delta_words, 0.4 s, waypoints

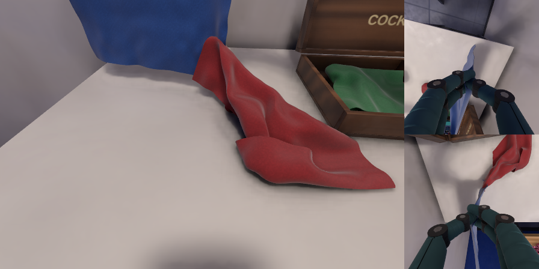R 46 -121 341, -13 98 14, -16 11 -98, 0, tips 0 0 144, 12 1 146, -12 6 147. L -206 -122 370, 14 99 10, -8 -9 99, 0, tips 0 -2 143, 12 -2 146, -12 -5 148. Base. Head 6 41. Camera 183, 0 66 75, 100 0 0

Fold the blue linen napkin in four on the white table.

R down 9 near 18 tipnear 5 tipright 2t500522486i500482490m500478489 L down 8 near 17 tipnear 4 tipleft 3t500481487i500516491m500522488 B500500500
